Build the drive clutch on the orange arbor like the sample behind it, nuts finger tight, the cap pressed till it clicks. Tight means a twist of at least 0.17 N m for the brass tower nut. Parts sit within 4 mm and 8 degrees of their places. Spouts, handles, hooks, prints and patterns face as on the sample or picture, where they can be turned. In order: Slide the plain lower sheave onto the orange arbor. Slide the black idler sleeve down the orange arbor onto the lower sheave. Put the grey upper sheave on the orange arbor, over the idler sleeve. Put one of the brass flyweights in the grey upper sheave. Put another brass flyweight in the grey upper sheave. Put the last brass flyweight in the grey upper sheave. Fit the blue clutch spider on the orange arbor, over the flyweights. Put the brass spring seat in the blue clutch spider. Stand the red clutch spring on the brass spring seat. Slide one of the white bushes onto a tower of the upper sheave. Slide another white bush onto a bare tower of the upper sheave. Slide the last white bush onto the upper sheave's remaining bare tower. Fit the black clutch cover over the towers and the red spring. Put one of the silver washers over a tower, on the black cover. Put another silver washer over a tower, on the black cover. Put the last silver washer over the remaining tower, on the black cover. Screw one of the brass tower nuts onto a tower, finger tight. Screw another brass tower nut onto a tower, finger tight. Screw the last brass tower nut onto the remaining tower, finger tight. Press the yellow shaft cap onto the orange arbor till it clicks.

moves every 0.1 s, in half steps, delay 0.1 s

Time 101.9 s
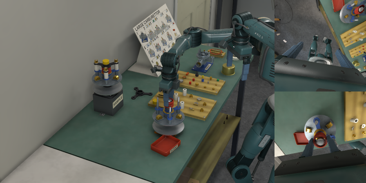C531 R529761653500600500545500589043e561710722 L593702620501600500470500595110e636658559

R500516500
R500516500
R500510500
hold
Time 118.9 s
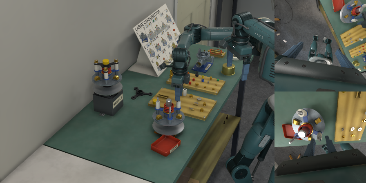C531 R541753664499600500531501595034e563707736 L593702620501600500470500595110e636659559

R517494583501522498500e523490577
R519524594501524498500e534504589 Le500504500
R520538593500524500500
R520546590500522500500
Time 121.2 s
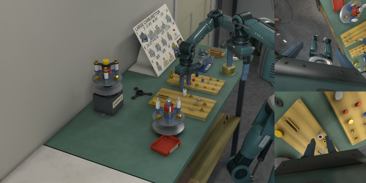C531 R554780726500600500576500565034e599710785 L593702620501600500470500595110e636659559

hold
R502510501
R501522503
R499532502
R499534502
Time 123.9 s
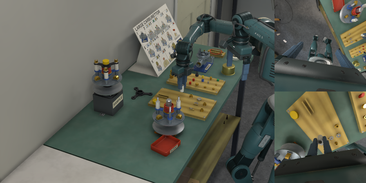C531 R547767700500600500571500570018e578711767 L593702620501600500470500595110e636659559

R473442410500494500500
R476442410500492500500
R476444410499492502500
R474446409499492502500
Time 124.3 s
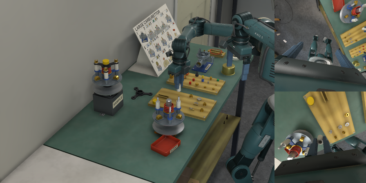C531 R542754681500600500568500574018e567707749 L593702620501600500470500595110e636659559

R472450408500494500500
R471464402500494500500
R471480398499492502500
R470492397499492502500
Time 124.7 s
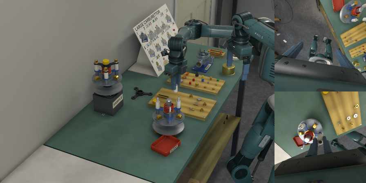C531 R536745660500600501564500577018e561703727 L593702620501600500470500595110e636659559

R471498402499492502500
R476500421499494502500
R483502447499496502500
R490502475
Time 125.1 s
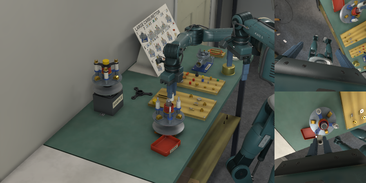C531 R531744641500600501560500580018e561701708 L593702620501600500470500595110e636659559

hold
hold
hold
hold
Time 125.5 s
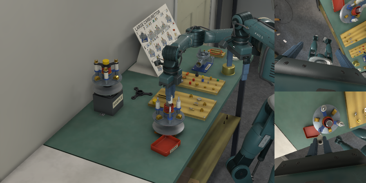C531 R530744640499600500559500580018e562701707 L593702620501600500470500595110e636659559

hold
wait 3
R500518500
R500536500
R499536502
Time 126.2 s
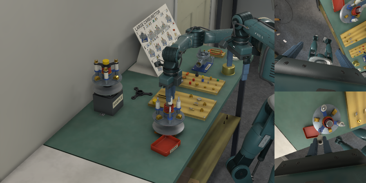C531 R530748640499600500559500580018e562703708 L593702620501600500470500595110e636659559

R499526502
R500526500
R500532500
R500528500
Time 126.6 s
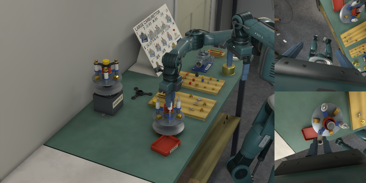C531 R530754640499600500559500580018e561706708 L593702620501600500470500595110e636659559

R500524500
R500530500
R500540500
R500538500
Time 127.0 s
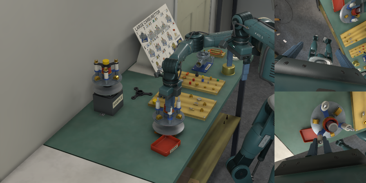C531 R530761640499600500559500580018e562710708 L593702620501600500470500595110e636659559

R500528500
hold
R500504500
hold
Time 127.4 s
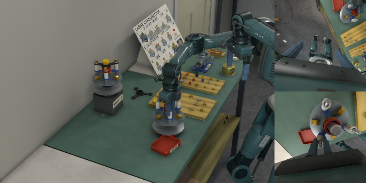C531 R530764640499600500559501580018e562711709 L593702621500600500470500595110e636659559

hold
R500504500501498498529
hold
R500504500
hold
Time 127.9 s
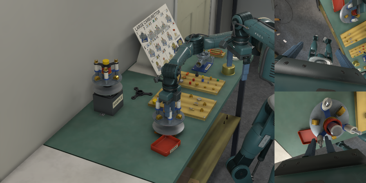C531 R530765640500600500559500581039e562711708 L593702620501600500470500595110e636659559

hold
hold
R500490500
R500472500
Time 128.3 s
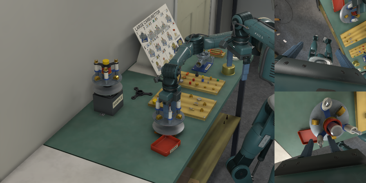C531 R530764640500600500559500581047e562711708 L593702620501600500470500595110e636659559

R498448508499502502500
R493426519499506502500
R484432544503510502500
R473460575505516503500
